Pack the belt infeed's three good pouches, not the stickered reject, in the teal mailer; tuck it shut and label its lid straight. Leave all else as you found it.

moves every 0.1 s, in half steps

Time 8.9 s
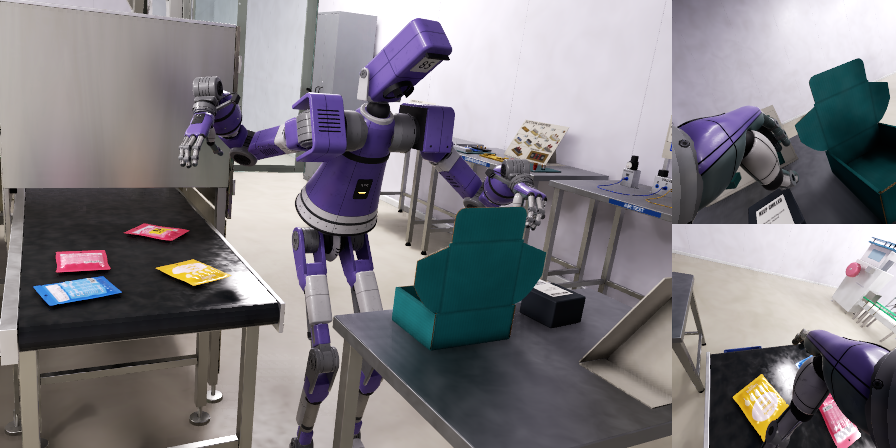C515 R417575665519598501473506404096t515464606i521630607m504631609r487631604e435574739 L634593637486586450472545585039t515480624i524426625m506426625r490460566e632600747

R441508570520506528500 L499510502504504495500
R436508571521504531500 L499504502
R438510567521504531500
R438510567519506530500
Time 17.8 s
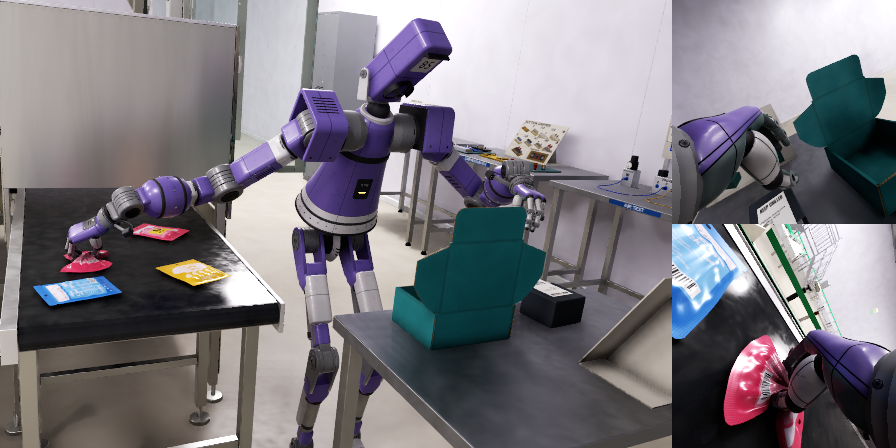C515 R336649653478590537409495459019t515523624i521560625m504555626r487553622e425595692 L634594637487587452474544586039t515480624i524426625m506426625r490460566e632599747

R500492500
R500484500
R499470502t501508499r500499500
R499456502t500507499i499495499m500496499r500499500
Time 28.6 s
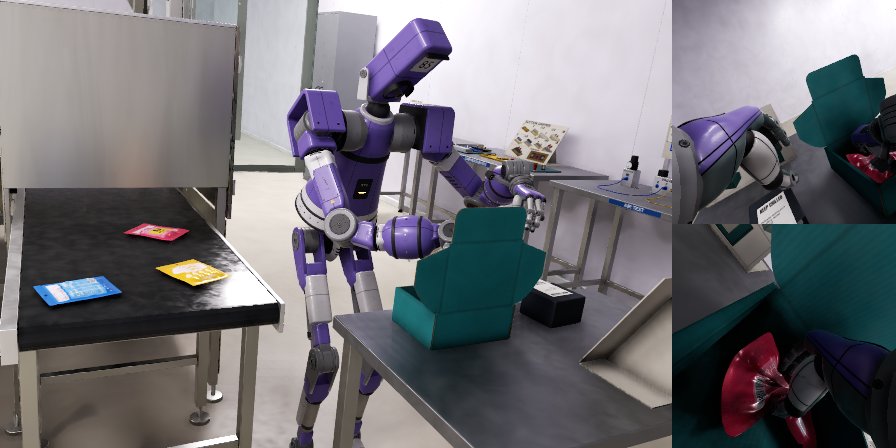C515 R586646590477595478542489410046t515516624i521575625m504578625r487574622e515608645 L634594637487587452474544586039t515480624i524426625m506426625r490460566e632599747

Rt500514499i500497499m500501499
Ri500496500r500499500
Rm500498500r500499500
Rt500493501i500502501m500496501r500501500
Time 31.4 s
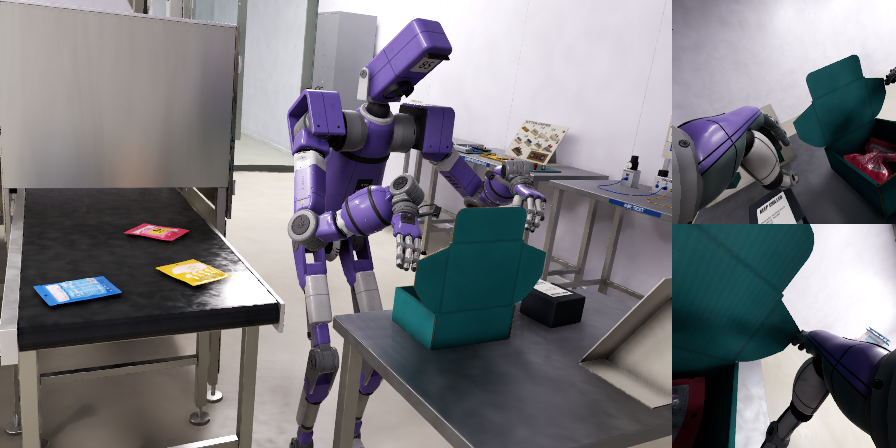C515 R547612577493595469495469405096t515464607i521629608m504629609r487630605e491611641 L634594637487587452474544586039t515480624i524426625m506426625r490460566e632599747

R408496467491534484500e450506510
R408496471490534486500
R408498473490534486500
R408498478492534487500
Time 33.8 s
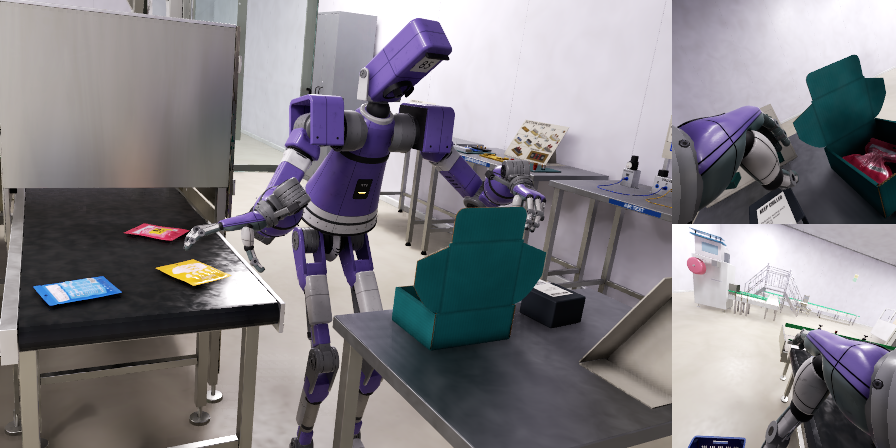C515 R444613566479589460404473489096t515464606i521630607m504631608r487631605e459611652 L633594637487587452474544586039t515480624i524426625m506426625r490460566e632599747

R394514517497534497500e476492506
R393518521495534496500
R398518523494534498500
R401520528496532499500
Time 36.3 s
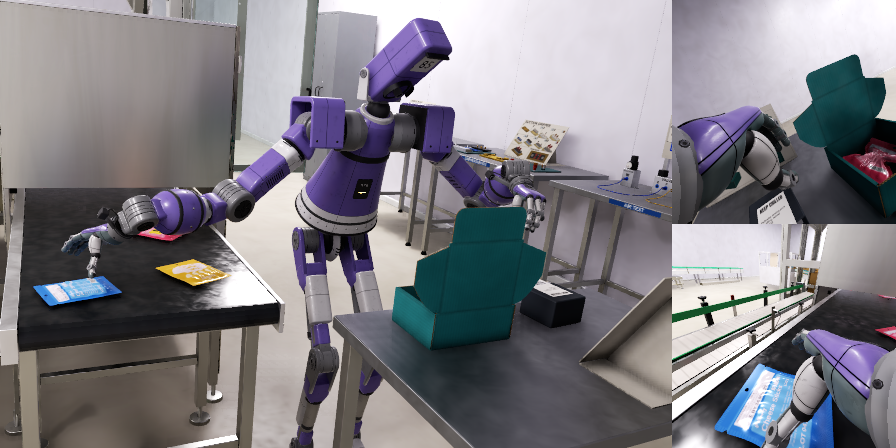C515 R352636602458586472433492574096t515464606i521630607m504631608r487631605e438598655 L634594637487587452474544586039t515480624i524426625m506426625r490460566e632599747

R500518500
R500536500
R500554500
R500562500500498500500
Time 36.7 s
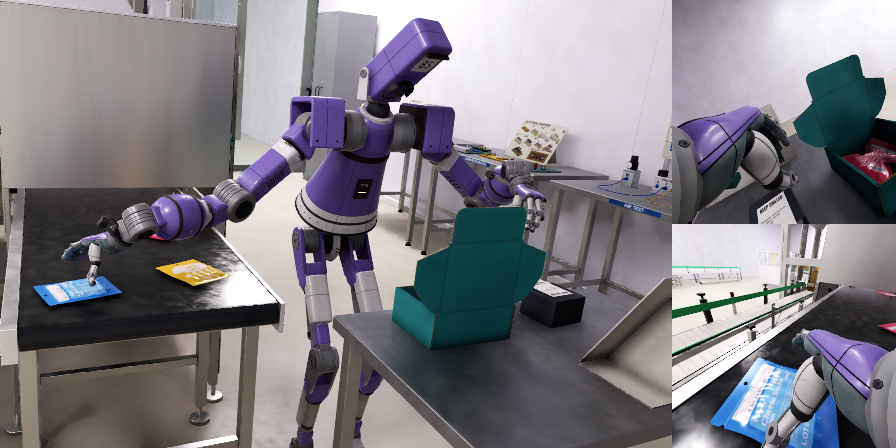C515 R352643602458586472433492574096t515464606i521630607m504631608r487631605e439598654 L634594637487587452474544586039t515480624i524426625m506426625r490460566e632599747

R500554500
R500542500
R500524500
hold
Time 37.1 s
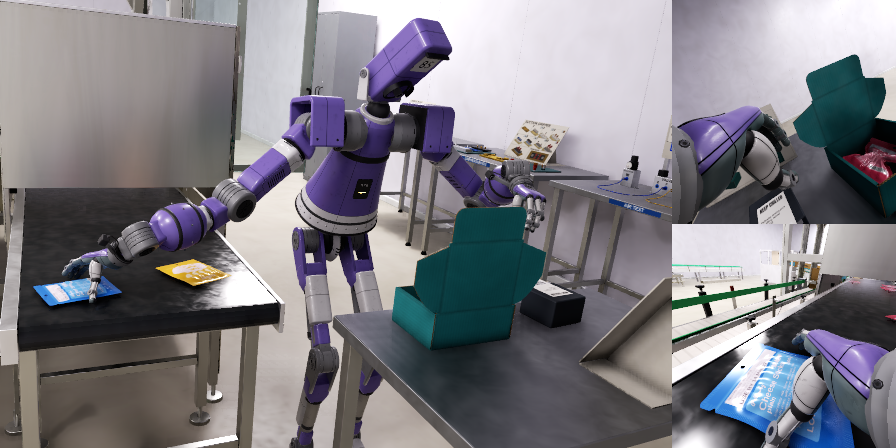C515 R352652602459586471433492574096t515464606i521630607m504631608r487631605e439597652 L634594637487587452474544586039t515480624i524426625m506426625r490460566e632599747

hold
hold
R501498503t500503503i500497503m500497503r500497503
R503494503t500508507i500492507m500491507r500491507
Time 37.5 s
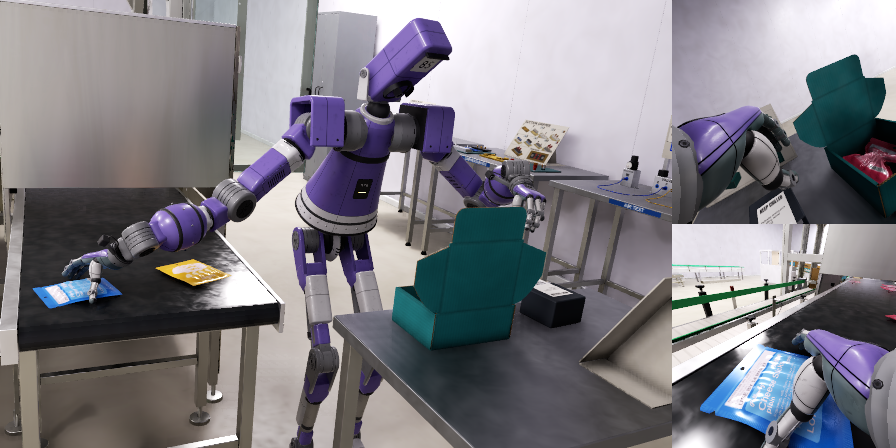C515 R352652603459586471433492574096t515464606i521629607m504630608r487630605e439597652 L634594637487587452474544586039t515480624i524426625m506426625r490460566e632599747

R503492503502500501500t500512510i500488510m500488510r500487510
R504492501t500510508i500488509m500488509r500487509
R504494501t500508505i500487508m500488508r500488508
R503496503t500505503i500487508m500488508r500488507
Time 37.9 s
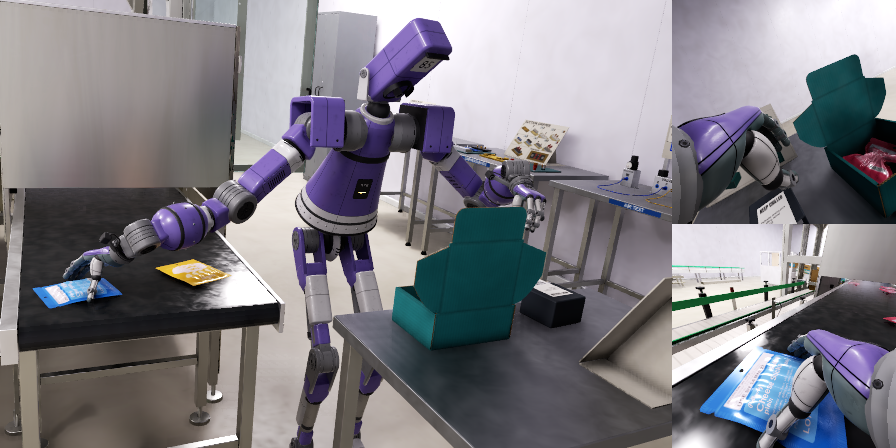C515 R353650603458586472433492573096t515476616i521615618m504616620r487616616e440599654 L634594637487587452474544586039t515480624i524426625m506426625r490460566e632599747

R503496503501500503500t500504502i500489506m500488505r500488506
R502496501t500504502i500489504m500487503r500487504
R502498501t500506503i500488502m500487501r499488502
R502496501t500509505m500489501r499489501
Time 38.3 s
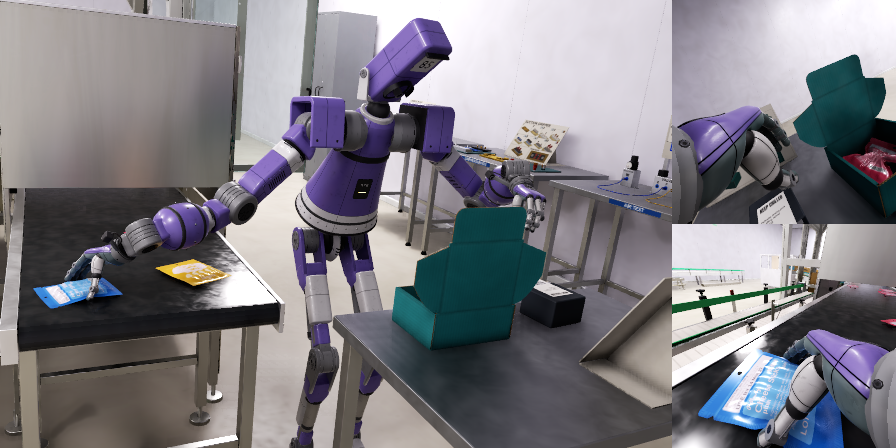C515 R353649604457586473433490573096t515481619i521600625m504602625r488605621e440600655 L634594637487587452474544586039t515480624i524426625m506426625r490460566e632599747

R504496501500500500500t500509504i500490500m500488500r499488501
Rt500512504i500488500m500488500r500486501
R502498501t500513502i500487500m500488500r500487501
R502498501502500501500t499512501i500487500m500488500r500487500
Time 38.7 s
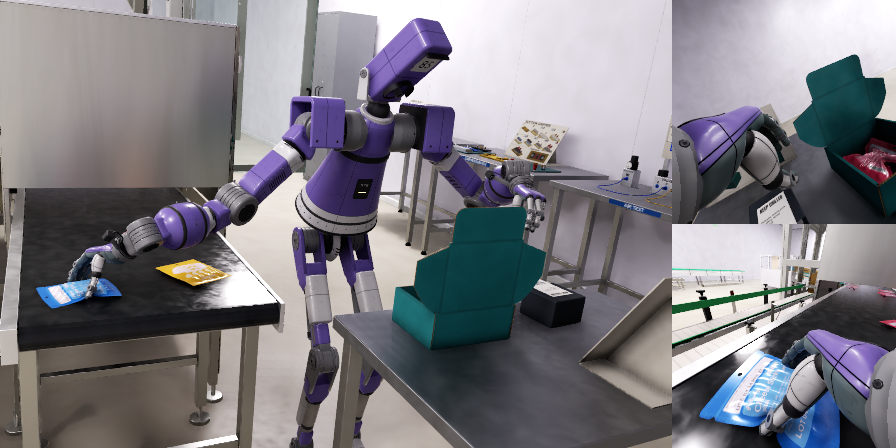C515 R354648604457586473433490573085t516489623i521588625m504591625r488594621e440601656 L634594637487587452474544586039t515480624i524426625m506426625r490460566e632599747

Rt499514501i500488500m500488500r500488500
R501500498t499515501i500488500m500488500r500488500
Rt499515501i500488500m500488500r500488500
R501502498501500503500t500514500i500488500m500488500r500488500
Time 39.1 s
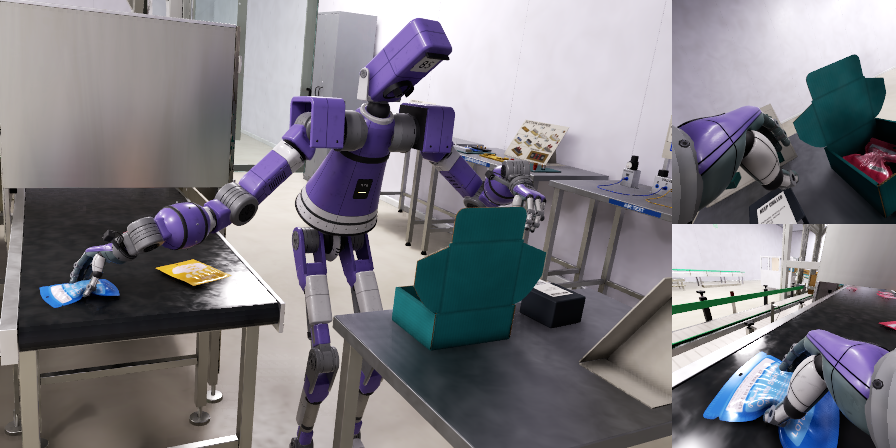C515 R354648604457586474433489573060t515502624i521574625m504579626r488581622e440601655 L634594637487587452474544586039t515480624i524426625m506426625r490460566e632599747

Rt500499500i500488500m500487500r500488500
R501502498502500501500i500494500m500487500r500487500
R501502498502500501500i500494499m500493499r499487499
R503504499501500503500t499503500i500497499m500498499r499493499
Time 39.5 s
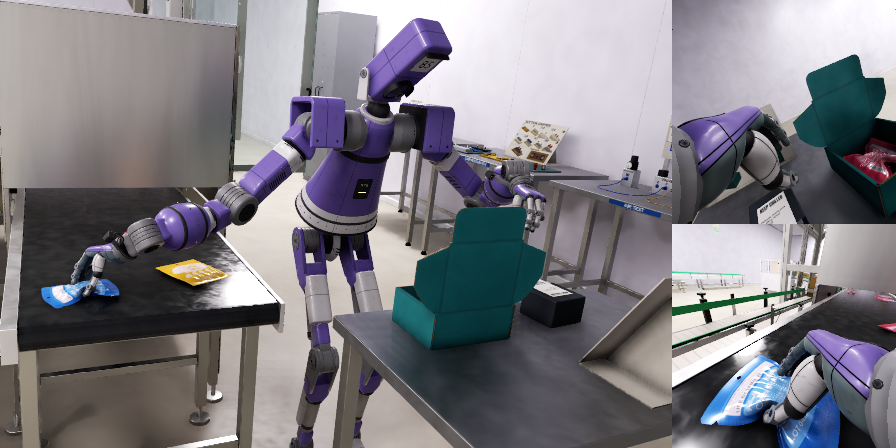C515 R354647604455586475433486573050t516500624i521564626m504566627r488569623e440600655 L634594637487587452474544586039t515480624i524426625m506426625r490460566e632599747

R503504499501500503500t500511500i500495498m500498498r500490499
R503506499502500501500t500517500i500493498m500497498
R501504498502500501500t500519500i500492498m500495498
Rt500517499i500491498m500495498r500491499
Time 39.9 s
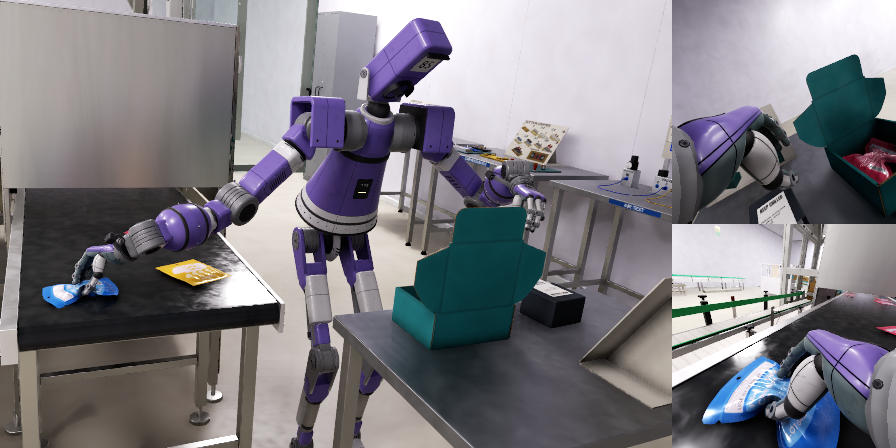C515 R354647604454585477433484572037t516509624i521559624m504564624r488564623e440600655 L634594637487587452474544586039t515480624i524426625m506426625r490460566e632599747

Rt500515499i499491498m500493499r500490499
R500504500t499514498i499491498m501493499r500489499
Rt499513499i499492499m501493500r500489498
Rt499512498i500493499m500493499r500489498
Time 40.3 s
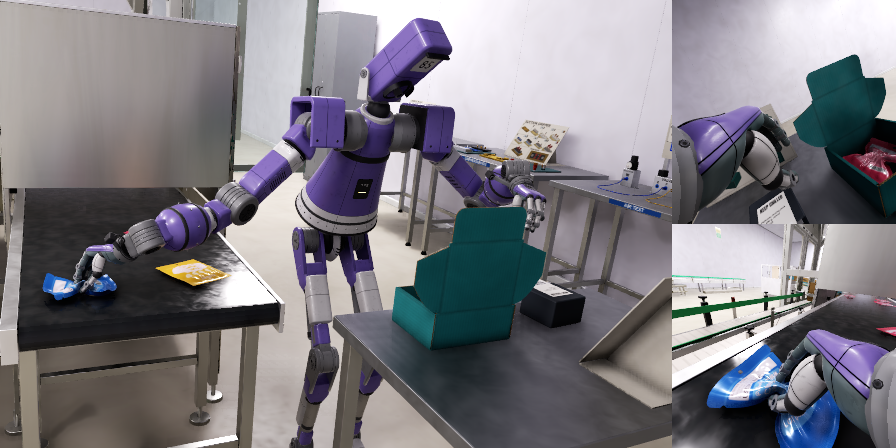C515 R354647604453585477433483572020t517519624i520551623m504558624r487558623e440600655 L634594637487587452474544586039t515480624i524426625m506426625r490460566e632599747

R503506499t499511498i500493499m500493499r500489498
R503506499t499511498i500492499m500493499
Rt499511498i500492498m500493499r501492498
Rt499510499m500493499
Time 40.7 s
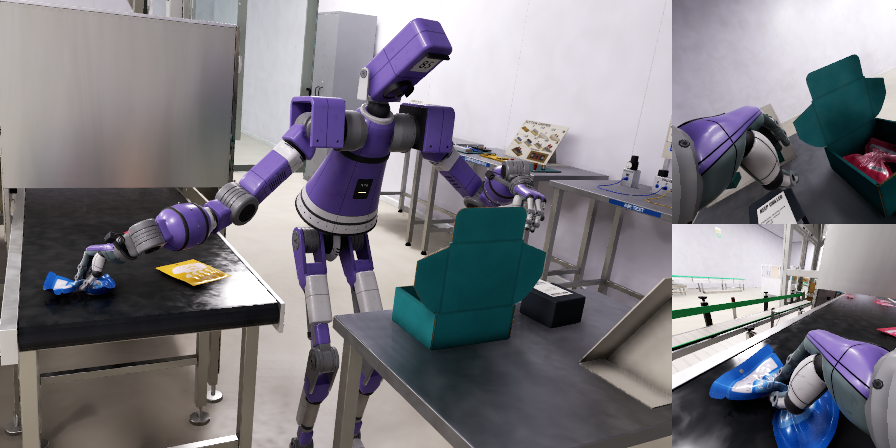C515 R354646604453585477433483572011t517524624i521546624m504553625r486552623e440600655 L634594637487587452474544586039t515480624i524426625m506426625r490460566e632599747

Rt499508499i499495498
Rt499507499i500499499m501494499
Rt499507499i500501500
R503506499t499505500m500496500
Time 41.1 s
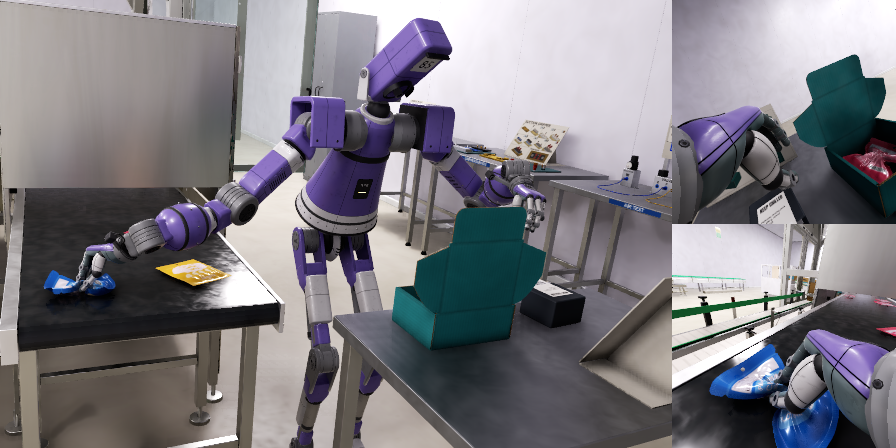C515 R354646604453585477433483572010t516522624i521543623m504550625r487551623e440600655 L634594637487587452474544586039t515480624i524426625m506426625r490460566e632599747

R503498499i500502501
R501488498
R500474500
R500458500i500501500
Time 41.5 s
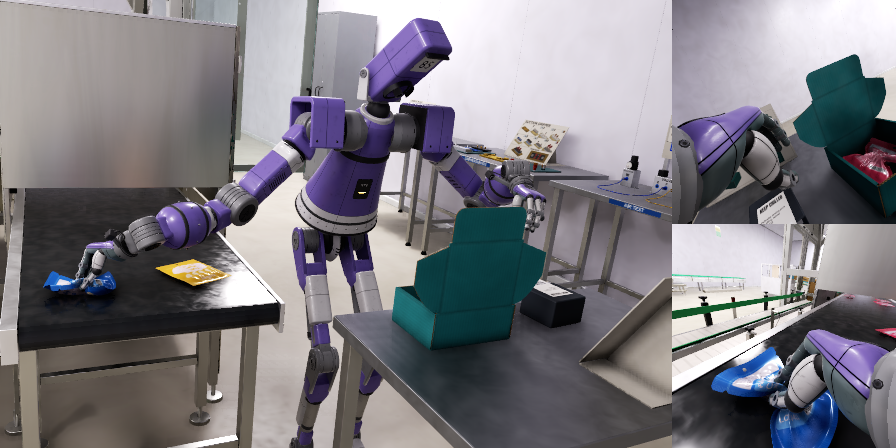C515 R354644604454586476433484572011t516522625i521546624m503549626r487549622e440601656 L634594637487587452474544586039t515480624i524426625m506426625r490460566e632599747

R500446500
R500438500e486494510
R500438500t499505499
R500438500
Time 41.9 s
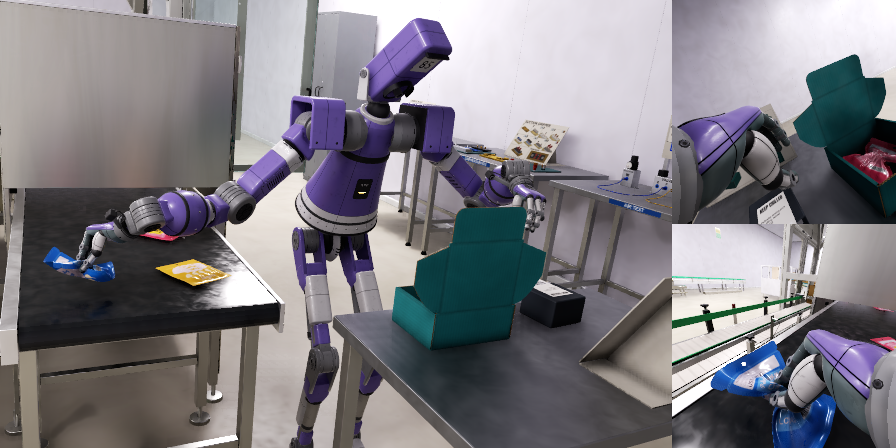C515 R354631604454585476433484573009t516522625i521544623m503548626r487548622e438600658 L634594637487587452474544586039t515480624i524426625m506426625r490460566e632599747

R498446499
R498458499
R500476500
hold
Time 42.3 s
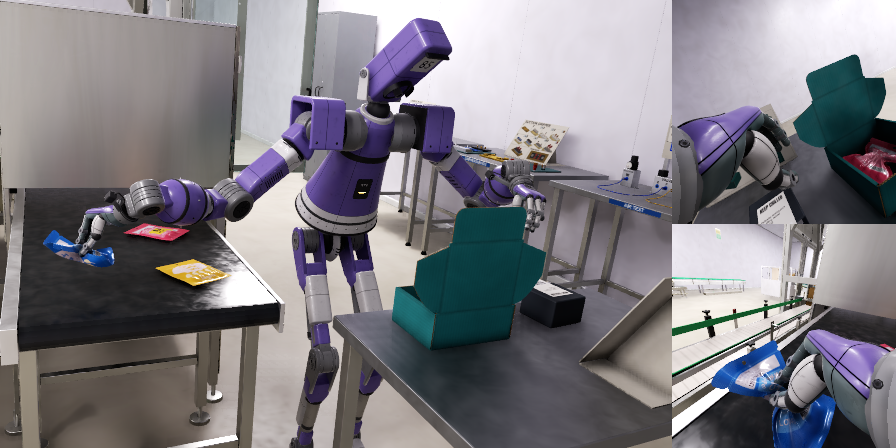C515 R354622604454585476433484573009t516522625i521544623m503548626r487547622e437599658 L634594637487587452474544586039t515480624i524426625m506426625r490460566e632599747

R500498500
hold
hold
hold
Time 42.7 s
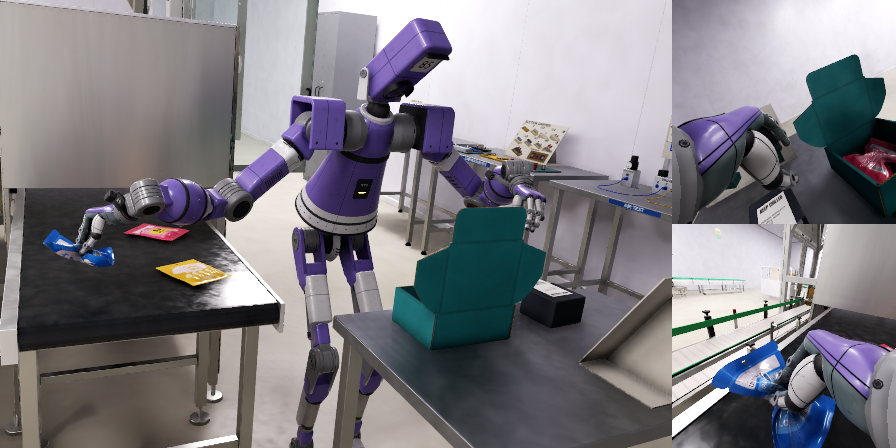C515 R354622604454585476433484573009t516522625i521544623m503548626r487547622e437598658 L634594637487587452474544586039t515480624i524426625m506426625r490460566e632599747

hold
hold
hold
hold
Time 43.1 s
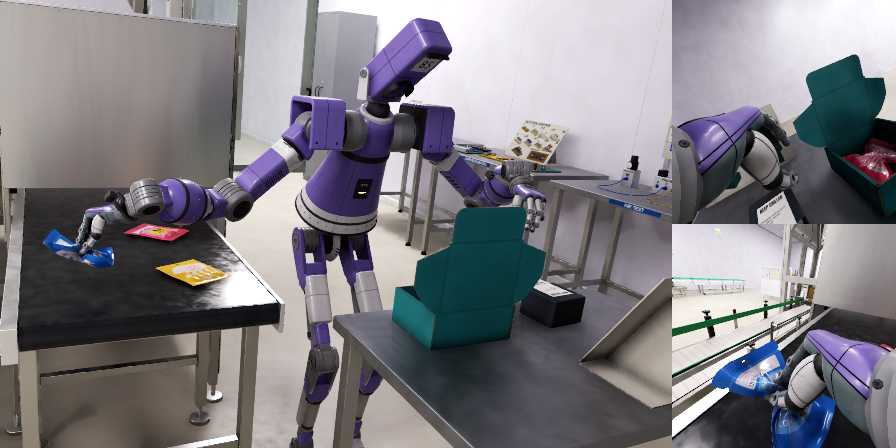C515 R354622604454585476433484573009t516522625i520544623m503548626r487547622e437598658 L634594637487587452474544586039t515480624i524426625m506426625r490460566e632599747

hold
R524494487501494498500t499506499i500502501
R551488471503486497500t500510498i500499500m501497498
R574486459507480498500t500512498i500498499m501496498
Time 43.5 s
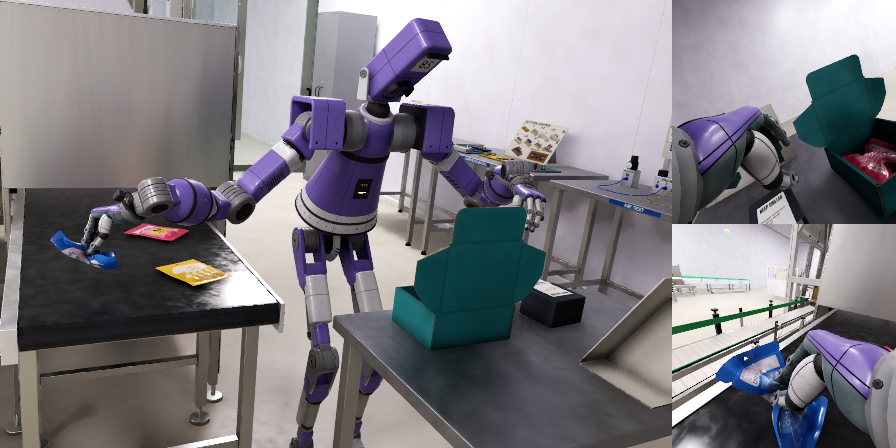C515 R361621600456586475428483568006t515525624i521545624m504547625r488547621e438600658 L633594637487587452474544586039t515480624i524426625m506426625r490460566e632599747

R588482451509476499500
R595480447509474499500e520516497
R598480446508474496500e517512493
R599482448508472496500e518512492
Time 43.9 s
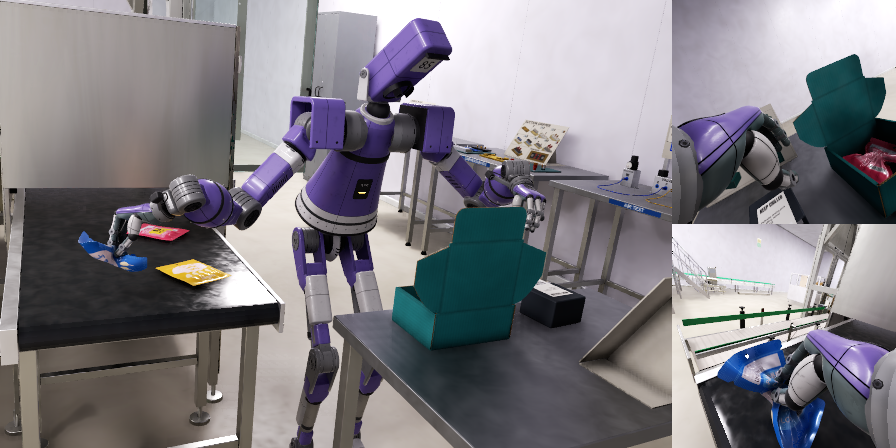C515 R382617588462588473417480552003t516528624i521546624m504546625r488547621e443604657 L634595637487587452474544586039t515480624i524426625m506426625r490460566e632599747

R598482450507472498500e520510490
R600482453507470498500
R601484455507470498500
R603484456507470498500
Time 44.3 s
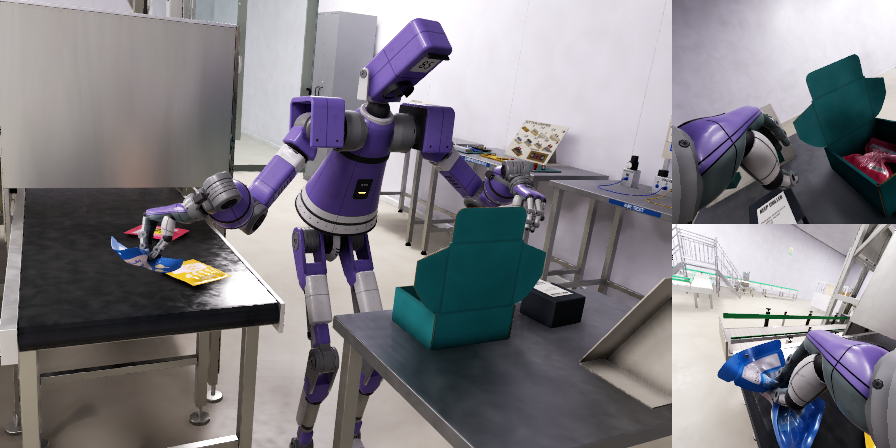C515 R401614579468590470408479534003t516528624i521546624m504546625r488547621e447606654 L634594637487587452474544586039t515480624i524426625m506426625r490460566e632599747

R602482458505468498500
R605484463505466498500e519504488
R604486469504466499500e516504491
R605488474502466501500e520508492
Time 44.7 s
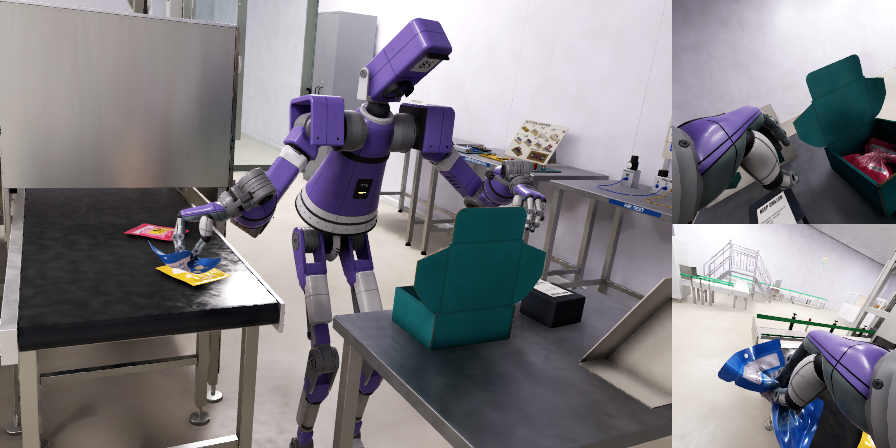C515 R427610570477591466403478507003t516528624i521546624m504545625r488547621e452607651 L634595637487587452474544586039t515480624i524426625m506426625r490460566e632599747

R606490476502464501500e522510493
R609490480502462501500e522508493
R610490484502462501500e522508493
R608494488502462501500e524508494
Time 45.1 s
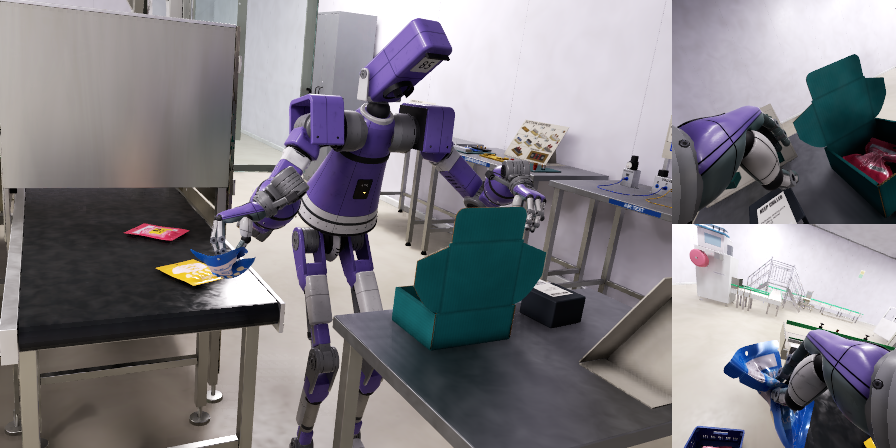C515 R451608566485591462405476480002t516528624i521546624m504545624r488547621e457609650 L634595637487587452474544586039t515480624i524426625m506426625r490460566e632599747

R610496488502462501500e524508494
R609496492501462503500e524506494
R610498497503460503500e525506494
R608498500504460501500e526506492
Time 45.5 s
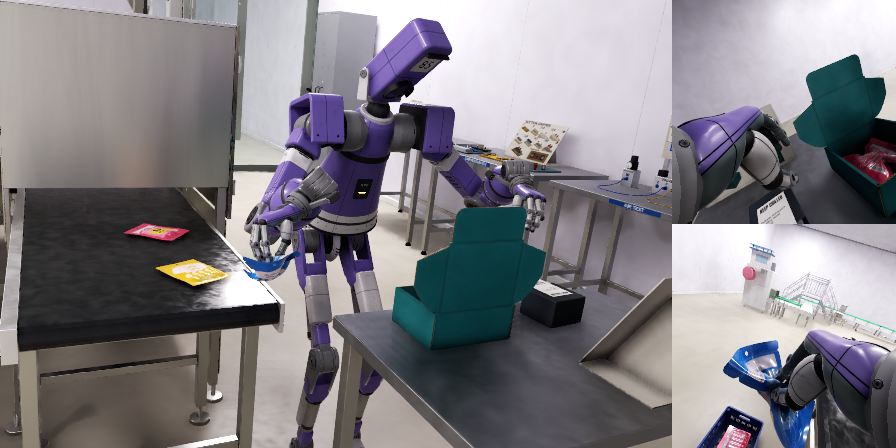C515 R474607565494592461415475453002t516528624i521546624m504545624r488547621e462610648 L634594637487587452474544586039t515480624i524426625m506426625r490460566e632599747

R606498502502462501500e524504492
R605500504502462501500
R604500505504462501500
R601498508504462501500
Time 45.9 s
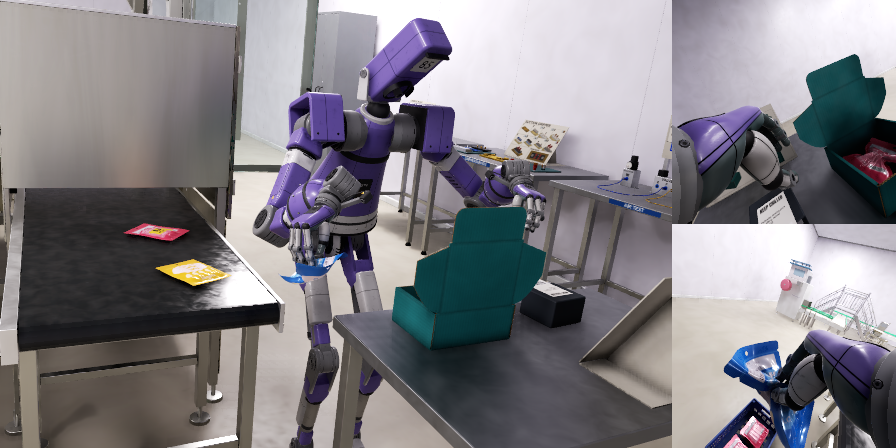C515 R498607566503593463432475431002t516528624i521546624m504545624r488547621e468611646 L634594637487587452474544586039t515480624i524426625m506426625r490460566e632599747

R602498511504460499500
R599500514506460500500e526500488
R600500517506460500500e526498486
R595500519506462500500e529498489
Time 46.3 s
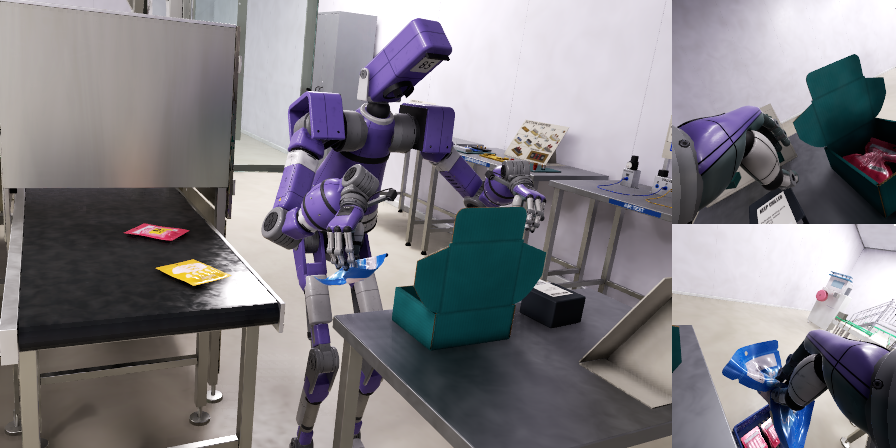C515 R517607569511594468452477415002t516528624i521546624m504545624r488547621e475611644 L634595637487587452474544586039t515480624i524426625m506426625r490460566e632600747

R596500522507462498500e532500492
R593502525506462496500e530500494
R592506529506462496500e529502497
R591508530506462496500e529502497
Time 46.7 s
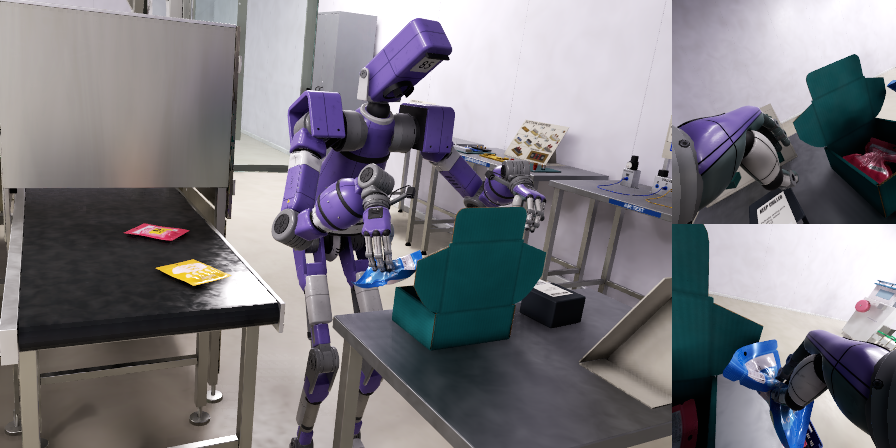C515 R538608574521595477478482404002t516528624i521546624m504545624r488547621e482611642 L634595637487587452474544586039t515480624i524426625m506426625r490460566e632599747

R589508532506464496500
R588508534506462496500
R589508536504462495500
R587510537505464493500
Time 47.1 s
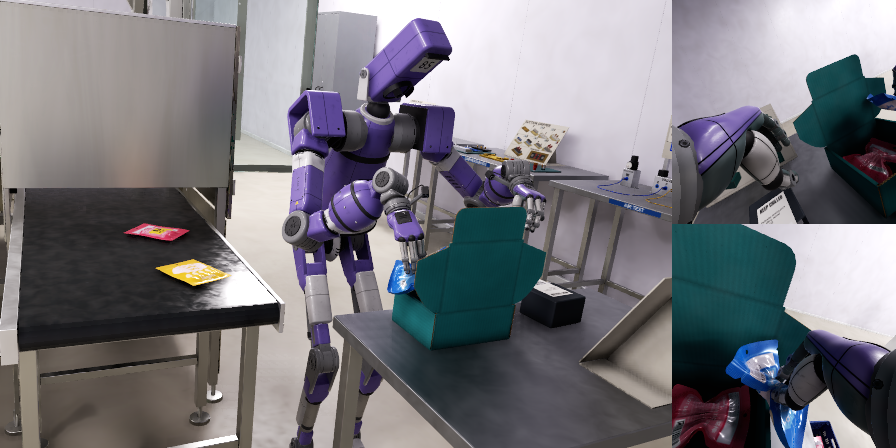C515 R560611583529595489508486401002t516528624i521546624m504545624r488547621e489612642 L634594637487587452474544586039t515480624i524426625m506426625r490460566e632599747

R586512539505462493500
R586512539506462494500
R584512538506464494500e529494496
R573510533504470495500e519490490
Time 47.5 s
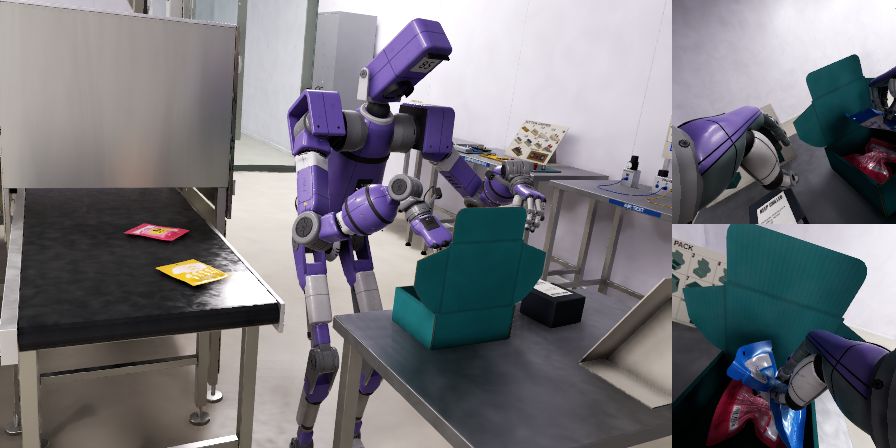C515 R577613591533594500532489406002t516528624i521546624m504545624r488547621e496611642 L634594637487587452474544586039t515480624i524426625m506426625r490460566e632599747

R554508526502476494500e504484482
R529502515501486496500e495488483
hold
hold
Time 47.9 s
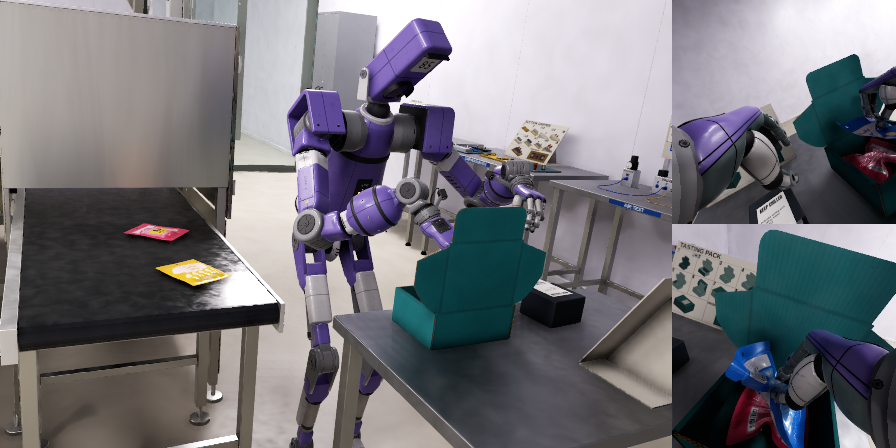C515 R584614595535594505542489410002t516529624i521546624m504545624r488547621e496609639 L634595637487587452474544586039t515480624i524426625m506426625r490460566e632600747

hold
hold
hold
R501520496
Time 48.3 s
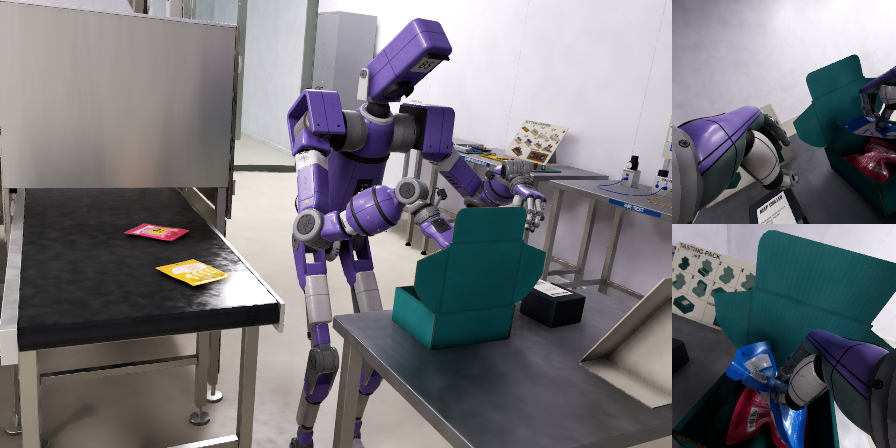C515 R584614594535593505542489410002t516529624i521546624m504545624r488547621e496609639 L634594637487587452474544586039t515480624i524426625m506426625r490460566e632599747

R502544494
R503564491
R504574489
R504578489
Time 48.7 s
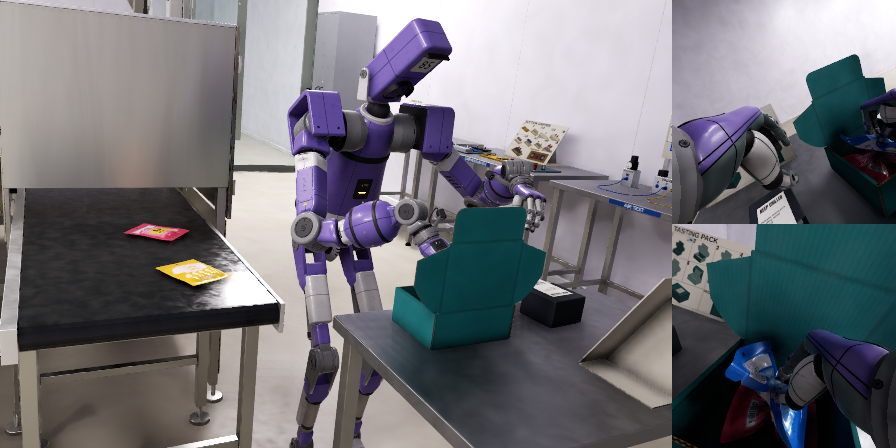C515 R585629592535594506542490410002t516529624i521546624m504545624r488547621e494612643 L634594637487587452474544586039t515480624i524426625m506426625r490460566e632599747

R506576489
R505564491
R502552494
R499532496t500505499i499496499
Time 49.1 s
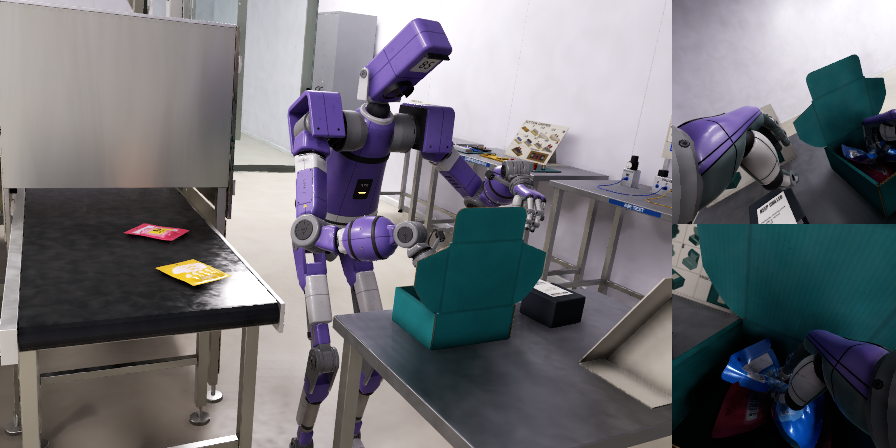C515 R586641591535593505542489410001t516529624i521546624m504544624r488546621e494614646 L634594637487587452474544586039t515480624i524426625m506426625r490460566e632599747

Ri499496498
Rt499506498i499495498
hold
R500504500
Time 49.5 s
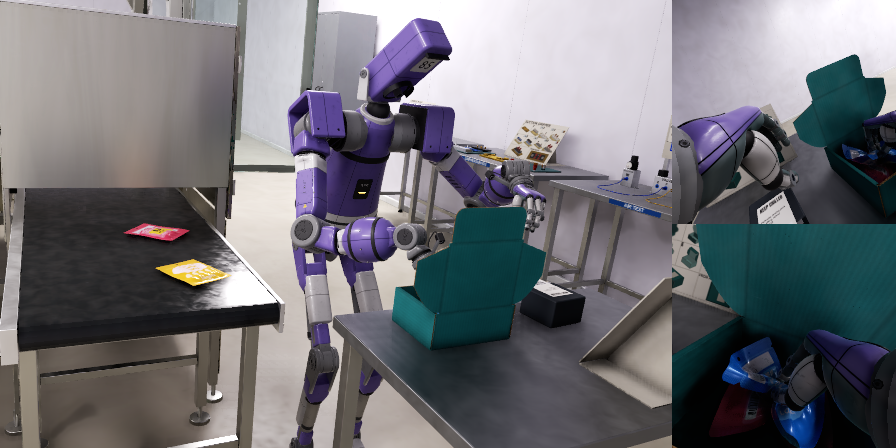C515 R586641590535593505542489410001t517529624i521545624m505544624r488546621e494614646 L634594637487587452474544586039t515480624i524426625m506426625r490460566e632599747

hold
Rt499503500i500504501m499508502r499508502
Rt499496501i501518503m499520503r499517502
Rt498491501i500527502m500529502r499526501
